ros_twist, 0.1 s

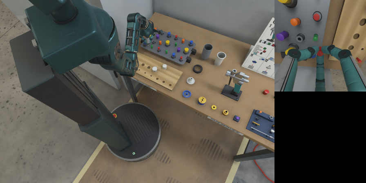R 394 280 83, 0 -1 -100, -99 -10 0, 8, tips 0 -12 152, 10 6 152, -10 6 152. Base. Camera 44 -425 981, 11 43 -90, 86 -49 -13

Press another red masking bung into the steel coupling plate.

twist: {linear: {x: 0.217, y: 0.085, z: -0.001}, angular: {x: 0.02, y: 0.03, z: -0.06}}
gripper: {position: 0.000}
thumb: {thumb_x: 0.000, thumb_y: 0.000, thumb_z: 0.000}
index: {index_x: 0.000, index_y: 0.000, index_z: 0.000}
middle: {middle_x: 0.000, middle_y: 0.000, middle_z: 0.000}
cmd_vel: {linear: {x: 0.000, y: 0.000}, angular: {z: 0.00}}
